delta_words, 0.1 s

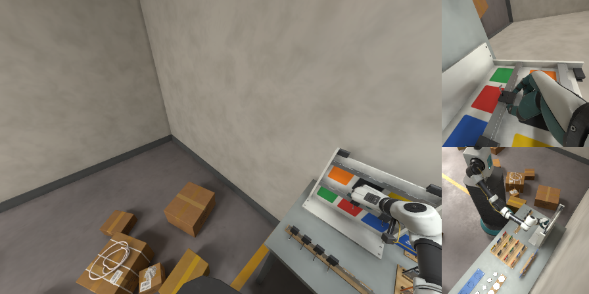R 606 588 390, 51 72 47, -68 0 73, 15, tips 15 26 124, 16 67 125, 7 45 64, -10 43 57, -22 42 51. Base. Camera 751, 0 60 80, 100 0 0

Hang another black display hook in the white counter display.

R right 0 tipaway 0 close 15t501507498i501493499m500500500r500500499l500500501 B500500500
